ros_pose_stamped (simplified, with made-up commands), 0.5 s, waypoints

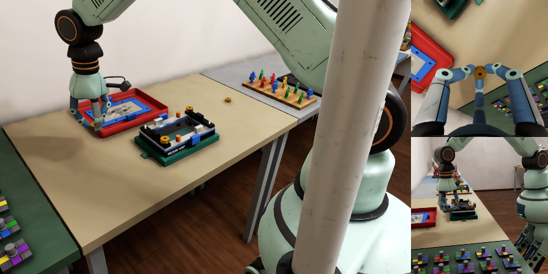R 513 226 105, 0 1 -100, -33 94 1, 19, tips 0 -17 146, 16 9 146, -15 8 146. Base. Camera -133 478 509, 57 -61 -55, -69 -72 8
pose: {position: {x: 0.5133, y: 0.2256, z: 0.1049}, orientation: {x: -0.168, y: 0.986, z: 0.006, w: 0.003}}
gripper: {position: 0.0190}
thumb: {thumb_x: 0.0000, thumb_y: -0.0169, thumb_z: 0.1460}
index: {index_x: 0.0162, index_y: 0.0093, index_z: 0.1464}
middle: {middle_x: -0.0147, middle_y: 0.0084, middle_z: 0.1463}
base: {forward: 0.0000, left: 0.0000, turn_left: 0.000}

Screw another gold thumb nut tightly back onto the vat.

pose: {position: {x: 0.4798, y: 0.1162, z: 0.1049}, orientation: {x: -0.621, y: 0.784, z: 0.004, w: 0.004}}
gripper: {position: 0.0043}
thumb: {thumb_x: 0.0000, thumb_y: -0.0051, thumb_z: 0.1397}
index: {index_x: -0.0002, index_y: -0.0004, index_z: 0.1370}
middle: {middle_x: 0.0014, middle_y: -0.0010, middle_z: 0.1370}
base: {forward: -0.0007, left: -0.0001, turn_left: 0.000}
